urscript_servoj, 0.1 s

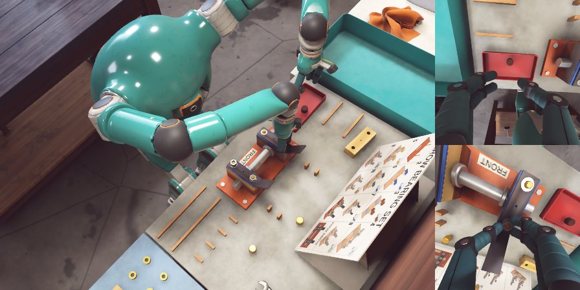R joints 148 37 -102 90 -57 74 138, 470 50 103, 0 2 -100, -44 90 2, 11, tips 0 -16 146, 12 12 147, -12 11 147. L joints 147 88 -99 120 -64 89 -32, 420 238 142, -1 0 -100, -2 -100 0, 34, tips 0 26 145, 12 -25 146, -12 -25 147. Torso joints 367. Base. Camera 816 -483 1209, -39 32 -86, 76 64 -11
servoj([2.5796, 0.6384, -1.7745, 1.5646, -0.9890, 1.2870, 2.4157]) # right
rq_move(233) # right
set_thumb([0.000, -0.016, 0.146]) # right
set_index([0.012, 0.012, 0.147]) # right
set_middle([-0.012, 0.011, 0.147]) # right
servoj([2.5657, 1.5324, -1.7286, 2.1008, -1.1087, 1.5485, -0.5548]) # left
rq_move(187) # left
set_thumb([0.000, 0.026, 0.145]) # left
set_index([0.012, -0.025, 0.146]) # left
set_middle([-0.012, -0.025, 0.147]) # left
set_torso([0.367])
set_base([0.000, 0.000, 0.0000])

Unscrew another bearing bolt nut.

servoj([2.5550, 0.6363, -1.7400, 1.5547, -1.0163, 1.3190, 2.2270]) # right
rq_move(237) # right
set_thumb([0.000, -0.016, 0.145]) # right
set_index([0.012, 0.013, 0.146]) # right
set_middle([-0.012, 0.005, 0.147]) # right
servoj([2.5656, 1.5311, -1.7286, 2.1000, -1.1087, 1.5484, -0.5545]) # left
set_middle([-0.012, -0.026, 0.146]) # left
